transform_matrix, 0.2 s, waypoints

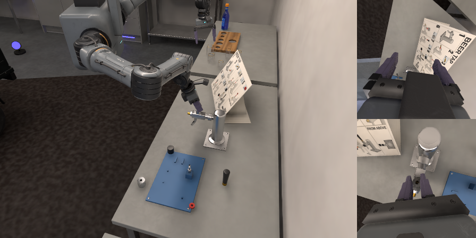R 492 -183 191, 42 7 -91, 17 -99 0, 23. L 544 264 352, 12 -11 -99, 99 4 11, 94. Base. Camera 415 -1165 942, -2 76 -64, 100 2 -1
right matrix: 0.894 0.166 0.417 0.492 0.149 -0.986 0.072 -0.183 0.423 -0.002 -0.906 0.191; gripper: 0.023
left matrix: -0.026 0.993 0.116 0.544 0.993 0.039 -0.112 0.264 -0.115 0.113 -0.987 0.352; gripper: 0.094
base: 0.000 0.000 0.000

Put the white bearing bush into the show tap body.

right matrix: 0.894 0.167 0.417 0.492 0.150 -0.986 0.073 -0.183 0.423 -0.002 -0.906 0.187; gripper: 0.000
